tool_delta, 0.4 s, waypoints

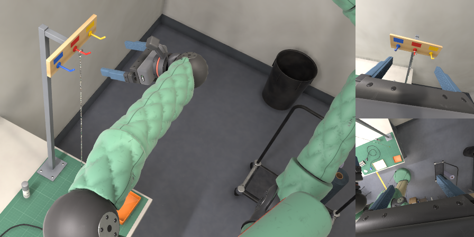R 270 696 1007, 0 100 0, 51 0 86, 110. L 7 843 813, -83 38 41, 44 0 90, 110. Camera 2378, 15 79 60, 98 -19 0

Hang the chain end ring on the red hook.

R503499501500500500500 L500500484500499500500
